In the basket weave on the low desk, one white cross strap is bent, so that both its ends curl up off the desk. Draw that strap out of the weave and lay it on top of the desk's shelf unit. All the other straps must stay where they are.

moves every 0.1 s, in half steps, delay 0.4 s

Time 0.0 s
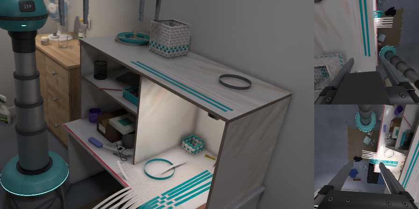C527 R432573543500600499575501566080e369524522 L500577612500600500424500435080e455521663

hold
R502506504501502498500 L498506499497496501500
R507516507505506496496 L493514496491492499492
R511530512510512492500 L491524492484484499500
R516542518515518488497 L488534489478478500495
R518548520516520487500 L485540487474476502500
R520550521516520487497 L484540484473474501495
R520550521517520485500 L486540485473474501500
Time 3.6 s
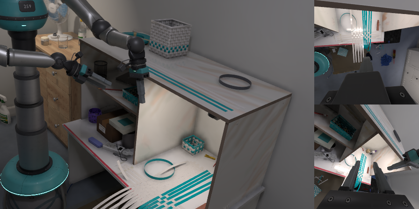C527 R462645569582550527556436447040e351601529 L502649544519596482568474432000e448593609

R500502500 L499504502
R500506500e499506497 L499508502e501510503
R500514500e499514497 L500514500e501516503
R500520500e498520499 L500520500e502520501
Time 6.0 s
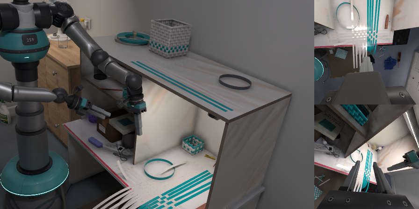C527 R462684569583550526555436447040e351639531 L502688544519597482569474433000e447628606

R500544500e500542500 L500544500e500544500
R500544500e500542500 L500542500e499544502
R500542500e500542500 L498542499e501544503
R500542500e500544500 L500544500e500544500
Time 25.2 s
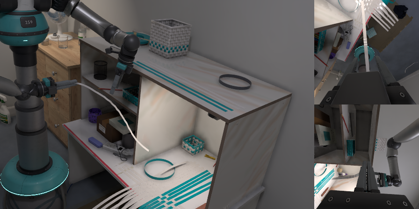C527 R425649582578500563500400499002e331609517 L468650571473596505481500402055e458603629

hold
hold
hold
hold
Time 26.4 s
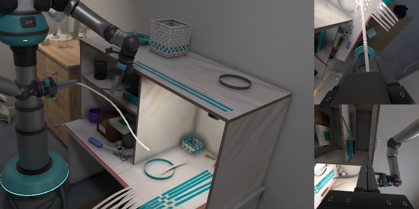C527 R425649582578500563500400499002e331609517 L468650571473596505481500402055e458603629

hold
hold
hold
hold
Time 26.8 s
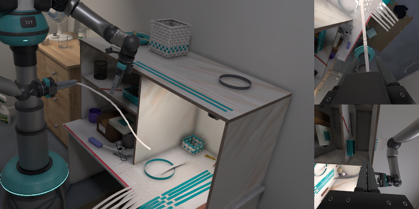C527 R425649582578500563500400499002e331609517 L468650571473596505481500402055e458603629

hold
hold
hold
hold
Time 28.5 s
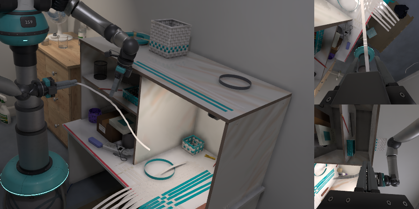C527 R425649582578500563500400499002e331609517 L468653571473596505481500402051e458602630

hold
L500506500500500500497
L500500500
L500500500500500500497
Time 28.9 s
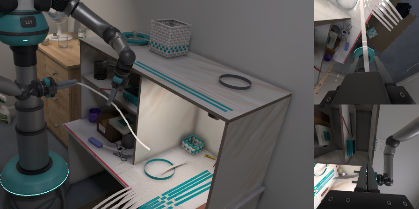C527 R425649582578500563500400499002e331609517 L465667572473596505481500402045e457605631

hold
L500500500500500500497
hold
L500500500500500500497
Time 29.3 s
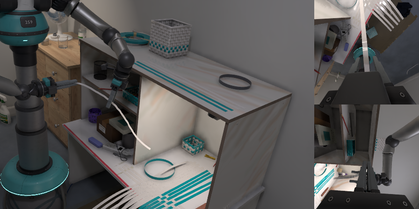C527 R425649582578500563500400499002e331609517 L464669572473596505481500402039e456606631

hold
L500500500500500500497
hold
L500498500500500500497
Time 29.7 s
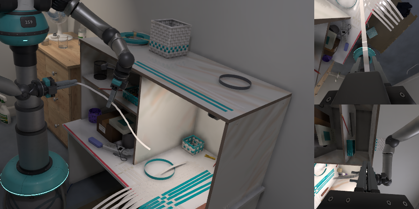C527 R425649582578500563500400499002e331609517 L464669572473596505481500402033e456606631

hold
L500500500500500500497
hold
L500500500500500500497
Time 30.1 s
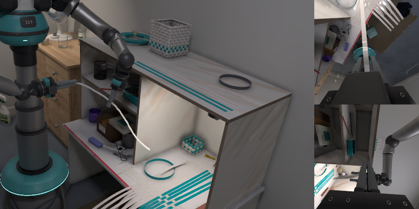C527 R425649582578500563500400499002e331609517 L464669572473596505481500402027e456606631

hold
L500500500500500500497
hold
hold
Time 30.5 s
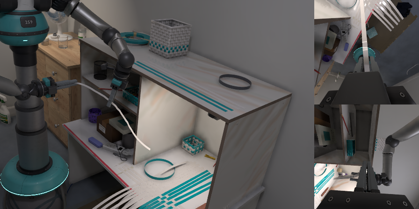C527 R425649582578500563500400499002e331609517 L464669572473596505481500402021e456606631

hold
hold
hold
R500500500498500499538
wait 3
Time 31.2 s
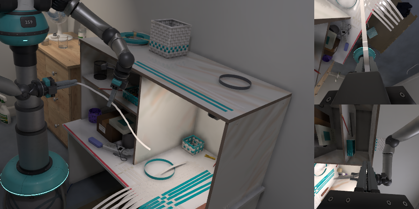C527 R425649582578500563500400499002e331609517 L464669572473596505481500402016e456606631

hold
hold
hold
hold
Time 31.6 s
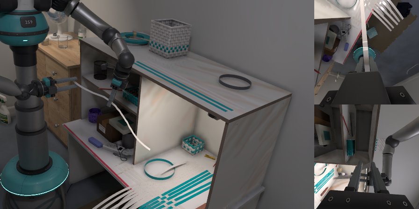C527 R425649582578500563500400500030e331609517 L464669572473596505481500402016e456606631

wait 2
R493500493500500500503
R478500483
R459500467500500500505
R444502455
R435506446500500500507 L503488499499502497500
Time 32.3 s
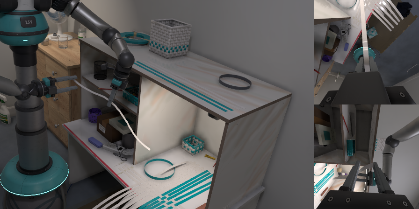C527 R424649582578500563500400500040e331609517 L464669572473596505481500402016e456606631

R434510443 L508468498496506492500
R434514443500500500506 L516440494490512486500
R435518446 L524414492489518480500
R443516452500498500503 L528398490487522477500
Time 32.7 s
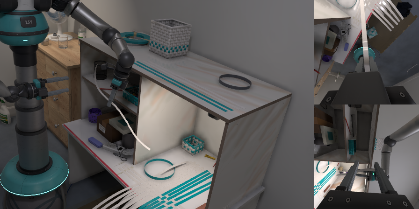C527 R415649574578500563500400500052e325605514 L464668572473596505481500402016e456606631

R454512461 L528392490485522475500
R472508476500500500500 L528392490487522477500
R490504490 L528392490487522477500e519452508
L530394491487522477500e520442513
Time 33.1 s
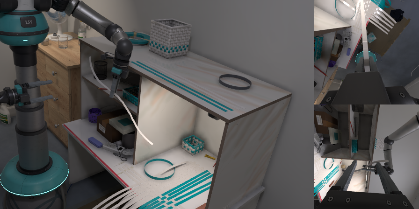C527 R402652564578500563500400500061e315600512 L467657571483598502473497404016e459602635

L532396495487522477500e517444514
L537396499487520477500e513450516
L544398503485520475500
R500500500 L553406514486522478500
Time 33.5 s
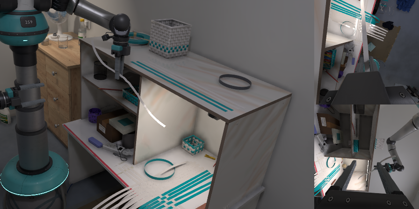C527 R396654558578500563500400500064e312598512 L473633569501600492456493410016e463592637

L565414529487520479500
L573432542489516480500
L579448551491514484500
L585464560492512487500
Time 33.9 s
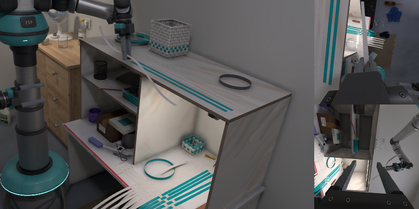C527 R396654558578500563500400500064e312598512 L483608569518596479440494420016e466581641

L586480566494508491500
L584494572496506492500
L584500572497504493500
L580506571499504494500
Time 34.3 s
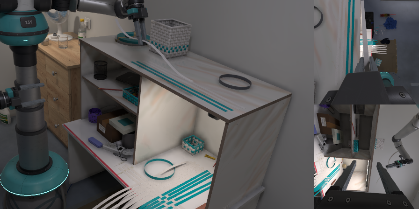C527 R396654558578500563500400500064e312598512 L499594578527591469430497429016e465575651

L583512571497504493500
L581522569497504493500
L578532570498504496500
L569550562498502496500
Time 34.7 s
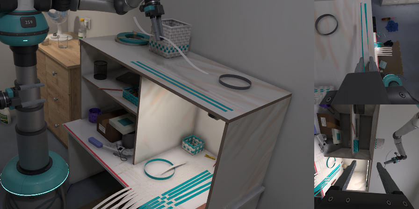C527 R396654558578500563500400500064e312598512 L517593593530589465427498432016e463573660

L555574547499502494500
L535592531
L516602516
L505598503
